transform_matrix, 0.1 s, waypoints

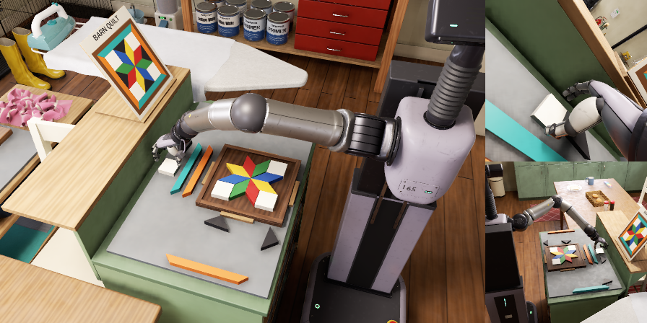R 41 -716 902, 0 0 -100, -8 -100 0, 63, tips 13 1 105, 20 77 105, 5 77 105, -8 34 55. Base. Camera 870 -234 1846, -67 -19 -71, -27 96 0
matrix: 0.997 -0.081 0.000 0.041 -0.081 -0.997 -0.002 -0.716 0.000 0.002 -1.000 0.902; gripper: 0.063; thumb: 0.013 0.001 0.105; index: 0.020 0.077 0.105; middle: 0.005 0.077 0.105; ring: -0.008 0.034 0.055
base: 0.000 0.000 0.000

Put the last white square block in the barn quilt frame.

matrix: 0.998 -0.069 0.001 0.040 -0.069 -0.998 0.003 -0.716 0.001 -0.003 -1.000 0.886; thumb: 0.013 0.002 0.105; ring: -0.008 0.034 0.056
base: -0.001 0.000 0.000
